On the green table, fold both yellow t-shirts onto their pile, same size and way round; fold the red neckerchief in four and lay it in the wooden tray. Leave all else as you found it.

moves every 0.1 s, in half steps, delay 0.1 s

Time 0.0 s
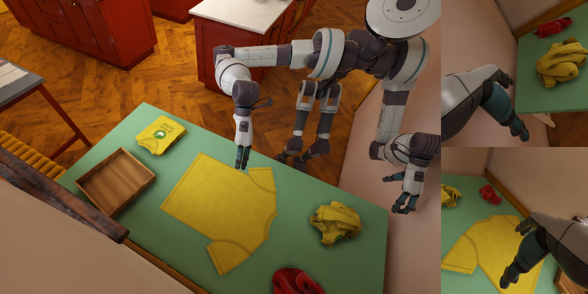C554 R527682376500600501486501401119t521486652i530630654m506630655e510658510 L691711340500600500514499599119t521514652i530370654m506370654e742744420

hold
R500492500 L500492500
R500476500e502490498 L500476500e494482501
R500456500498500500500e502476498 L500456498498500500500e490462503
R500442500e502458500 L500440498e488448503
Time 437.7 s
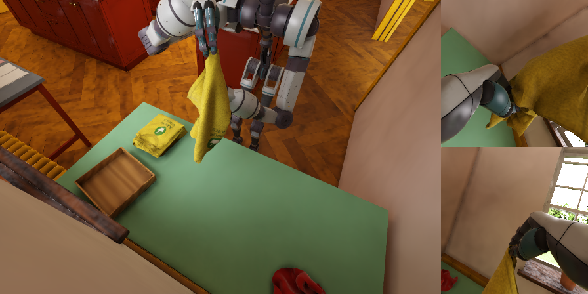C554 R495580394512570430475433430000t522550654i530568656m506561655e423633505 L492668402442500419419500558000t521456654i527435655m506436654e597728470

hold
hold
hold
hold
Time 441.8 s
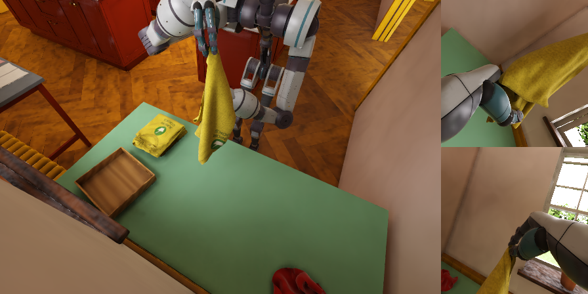C554 R495580394512570430475433430000t523551654i532568656m505560654e423633505 L492668401442500419419500558047t521476653i530409654m506408655e597728470

hold
hold
hold
hold
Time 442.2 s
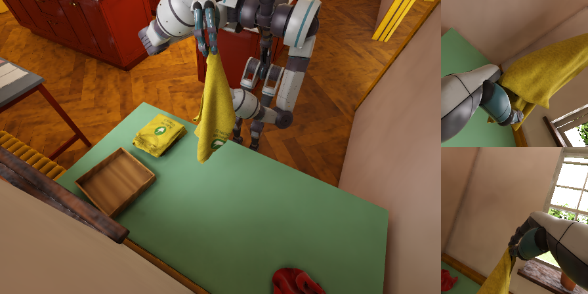C554 R495580394512570430475433430000t523551654i532568656m505560654e423633505 L492668401442500419419500558047t521476653i530409654m506408655e597728470

hold
hold
hold
hold
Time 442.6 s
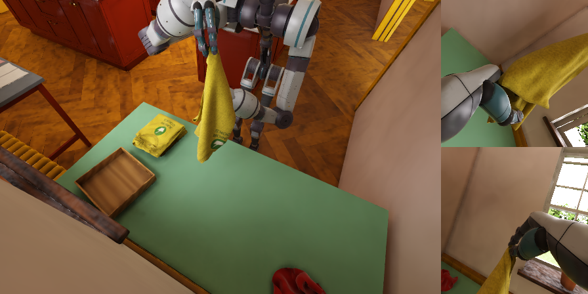C554 R495580394512570430475433430000t523551654i532568656m505560654e423633505 L492668401442500419419500558047t521476653i530409654m506408655e597728470

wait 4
L507500509
L514502521
L523502534500502500500e525508510
L530500542e533508511
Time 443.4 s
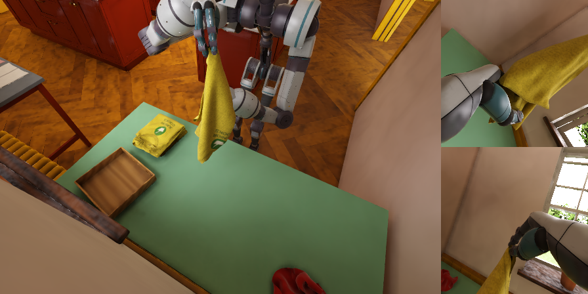C554 R495580394512570430475433430000t523551654i532568656m505560654e423633505 L494668404442500419419500558047t521476653i530409654m506408655e599730472

L534502545500504500500e535510515
L534502545500504500500e536512521
L536500543500504500500e540512519
L536498541500506500500e543508514
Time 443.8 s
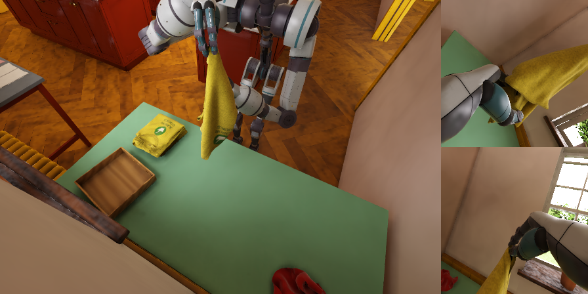C554 R495580394512570430475433430000t523551654i532568656m505560654e423633505 L501669413440500420420500560047t521476653i530409654m506408655e607732475

L540500539500508500500
L543498534500510500500
L547496532498512500500
L549496528498512500500
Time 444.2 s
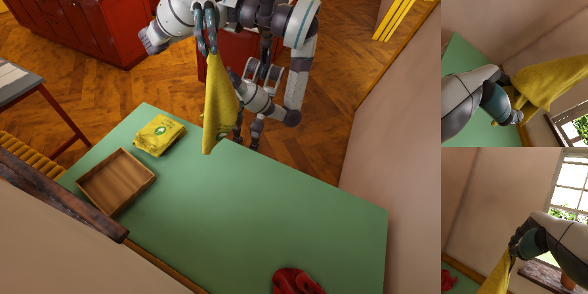C554 R495580394512570430475433430000t523551654i532568656m505560654e423633505 L508668421435500424424500565047t521476653i530409654m506408655e618733478

L542496522500510500500
L531496515500508500500e546494498
L517498509e526494496
hold
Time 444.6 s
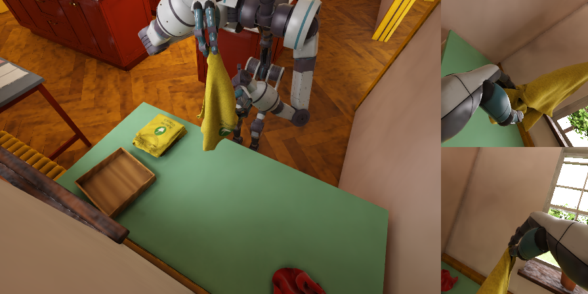C554 R495580394512570430475433430000t523551654i532568656m505560654e423633505 L516668425430500429429500570047t521476653i530409654m506408655e628732478

hold
hold
hold
hold
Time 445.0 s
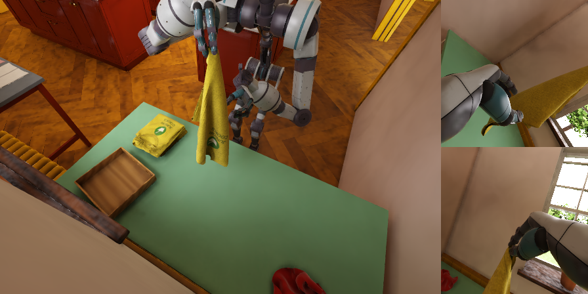C554 R495580394512570430475433430000t523551654i532568656m505560654e423633505 L516668425430500429429500570047t521476653i530409654m506408655e628732478

hold
hold
hold
hold
